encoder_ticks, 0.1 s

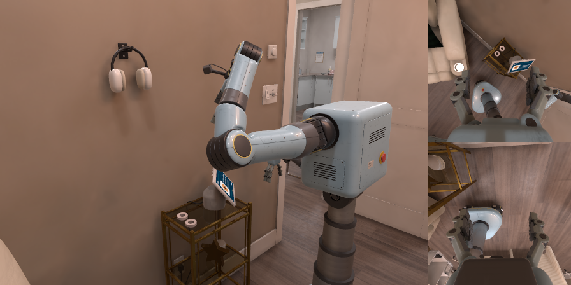R joints 29 0 85 0 -114 0, 506 -241 750, -6 0 -100, 0 -100 0, 104. L joints 67 91 133 109 -113 -95, 290 406 1258, 56 6 -83, 56 -76 32, 104. Torso joints 391. Camera -445 1075 1451, 71 -64 -29, -67 -74 -1
2380,2049,3013,2050,753,2048,104,2809,3082,3556,3287,763,973,104,391

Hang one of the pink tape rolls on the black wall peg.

2382,2049,3022,2051,743,2049,104,2838,3072,3551,3293,747,976,104,364
